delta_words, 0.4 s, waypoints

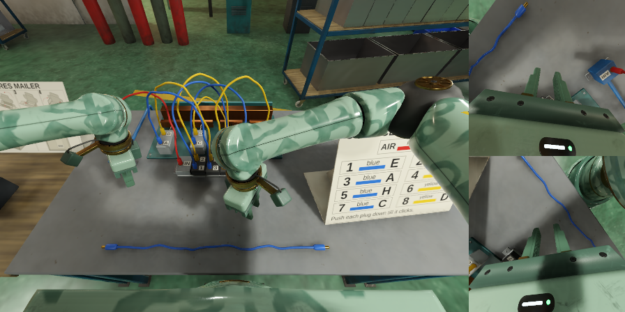R 43 434 176, 17 98 -12, -49 -2 -87, 27. L -299 434 265, -19 97 -12, -57 -1 82, 27. Base. Head 0 52. Camera 570, 0 78 62, 100 0 0

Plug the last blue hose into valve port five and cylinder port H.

R right 90 down 16 near 1 tipnear 8 ccw 14 tipright 20 open 29 L left 1 down 16 near 53 tipnear 10 cw 17 tipleft 19 open 29 B500500500 E500500
